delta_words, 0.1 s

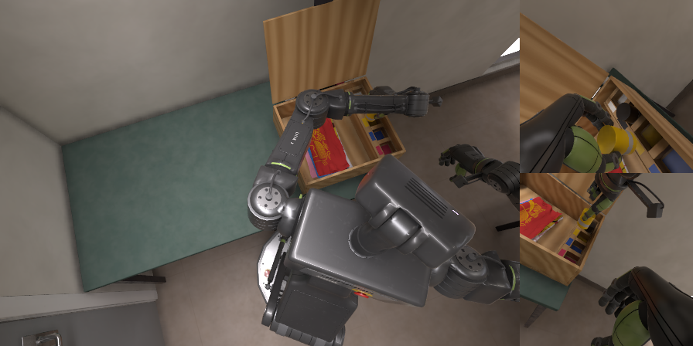R 552 981 350, 0 100 0, -19 0 98, 38, tips 8 6 124, 21 62 125, 4 57 125, -12 58 122, -28 59 109. L 368 1018 578, -20 98 -5, 19 -1 -98, 34, tips 15 -21 124, 23 -71 125, 6 -70 126, -10 -43 55, -22 -42 51. Base. Camera 1194, -3 95 32, 100 3 0

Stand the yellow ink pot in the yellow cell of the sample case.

R right 0t500500500i500500500m500500500r500500500l500500500 L right 15 down 16 away 5 ccw 3 close 15t501485497i499507499m500509497r500500500l501501501 B500500500
